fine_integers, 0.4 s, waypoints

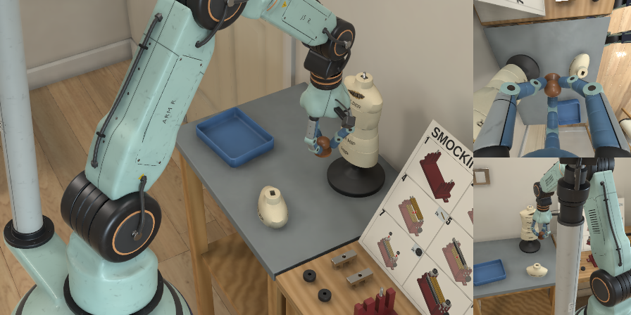R 467 35 186, 0 0 -100, -70 71 0, 23, tips 0 -18 146, 17 10 146, -17 11 146. Base. Camera -376 -808 1206, 44 60 -67, 78 -62 -4
46662,3503,18611,-11965,29012,-57,2295,0,-1839,14595,1723,960,14625,-1720,1082,14625,0,0,0

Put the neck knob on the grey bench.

45260,3961,8799,-7556,30492,-53,839,0,-918,14204,398,275,13942,-249,525,13925,1,1,0
